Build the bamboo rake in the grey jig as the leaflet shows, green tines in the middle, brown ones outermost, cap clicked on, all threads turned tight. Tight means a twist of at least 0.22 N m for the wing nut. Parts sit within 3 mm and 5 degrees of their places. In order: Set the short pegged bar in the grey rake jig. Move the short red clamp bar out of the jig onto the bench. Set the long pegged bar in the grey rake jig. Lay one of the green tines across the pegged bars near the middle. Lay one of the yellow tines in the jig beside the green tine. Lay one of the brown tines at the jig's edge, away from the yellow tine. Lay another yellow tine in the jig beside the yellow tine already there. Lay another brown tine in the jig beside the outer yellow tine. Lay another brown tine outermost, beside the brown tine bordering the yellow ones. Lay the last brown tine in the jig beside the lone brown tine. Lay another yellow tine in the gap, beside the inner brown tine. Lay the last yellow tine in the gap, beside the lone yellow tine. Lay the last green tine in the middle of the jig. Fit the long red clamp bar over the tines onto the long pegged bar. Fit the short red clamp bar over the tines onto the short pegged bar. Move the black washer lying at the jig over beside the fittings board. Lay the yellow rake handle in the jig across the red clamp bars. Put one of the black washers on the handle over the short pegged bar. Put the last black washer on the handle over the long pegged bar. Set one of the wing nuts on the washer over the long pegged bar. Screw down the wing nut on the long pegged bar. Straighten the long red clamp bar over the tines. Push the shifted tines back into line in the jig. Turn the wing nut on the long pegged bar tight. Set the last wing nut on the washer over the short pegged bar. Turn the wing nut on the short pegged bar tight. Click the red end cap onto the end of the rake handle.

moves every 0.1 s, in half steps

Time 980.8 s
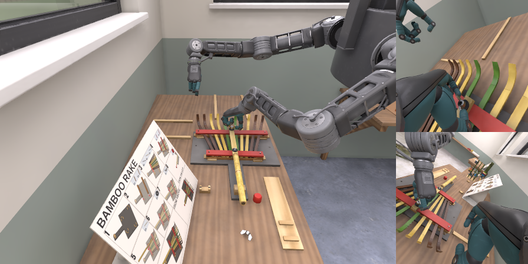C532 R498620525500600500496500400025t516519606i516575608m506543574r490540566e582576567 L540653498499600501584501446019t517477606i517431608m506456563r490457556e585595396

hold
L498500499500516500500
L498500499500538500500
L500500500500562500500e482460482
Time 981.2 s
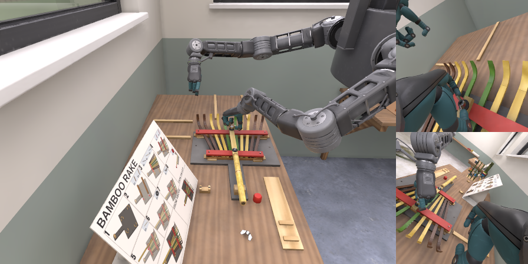C532 R498620525500600500496500400025t516519606i516575608m506543574r490540566e582576567 L540653498499600501573501432019t517477606i517430608m506456563r490457556e585593394

L500502500499576497500t499495499i501508497m500499500r500499500
L500500500501578498500
L499500502500576500500
L500500500500572500500e480468517
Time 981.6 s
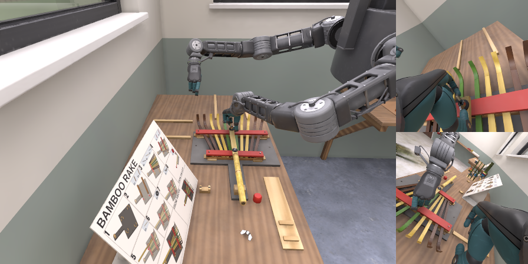C532 R498621525500600500496500400025t516519606i516575608m506543574r490540566e582576567 L539653498499600500528501404020t517477607i517431608m506455563r490457556e580584393

L499500502500570500500
L499500502503570499500
L502500501501576498500
L500500500501582498500
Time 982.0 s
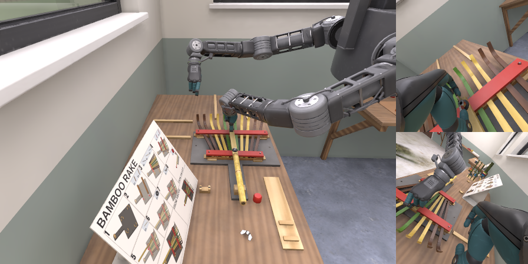C532 R498621525500600500496500400025t516519606i516575608m506543574r490540566e582576567 L539653498500600501477501403020t517477607i517431608m506455563r490457556e578583400

L499500502500572500500
L502500501500556500500t499496499i501506498
L502500501500532500500t499498499i500502499
Lt500501500i500499500
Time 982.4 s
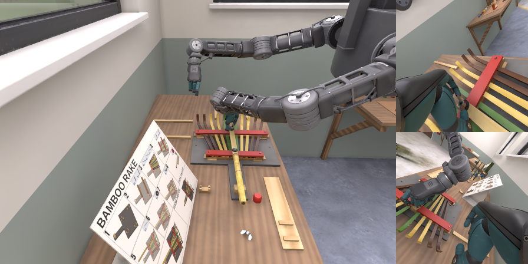C532 R498620525500600500496500400025t516519606i516575608m506543574r490540566e582576567 L540653498500600502447502415020t517477607i517430608m506455563r490457556e577585410

Lt500503500i500497500
Lt498505501i500496500
Lt498512507i498485509m500501504r500502504
Lt499515514i498479517m500502507r500501505
